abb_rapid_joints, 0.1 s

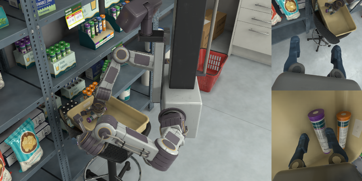R joints 113 1 45 93 64 -7 126, 426 -140 656, 23 -32 -92, 73 -57 38, 38. L joints 161 65 48 81 82 -62 48, 372 334 982, 30 -70 -64, -93 -37 -3, 72. Torso joints 252. Base. Camera 163 1107 1815, 3 -79 -62, -100 -4 0
T_ROB_R: MoveAbsJ [112.8,0.6,45.3,92.8,64.1,-7.1,126.2], vmax, fine, tool0;
T_ROB_R: g_MoveTo 37.8;
T_ROB_L: MoveAbsJ [161.3,64.5,47.6,80.6,81.7,-61.6,48.4], vmax, fine, tool0;
T_ROB_L: g_MoveTo 72.0;
Set_torso [251.7];
Set_base [0.0,0.0,0.0];

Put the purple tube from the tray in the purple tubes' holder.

T_ROB_R: MoveAbsJ [113.8,1.5,46.0,92.3,63.7,-10.0,123.3], vmax, fine, tool0;
T_ROB_R: g_MoveTo 37.7;
T_ROB_L: MoveAbsJ [161.2,64.5,47.7,80.6,81.5,-61.6,48.5], vmax, fine, tool0;
Set_base [-0.1,-0.1,0.0];
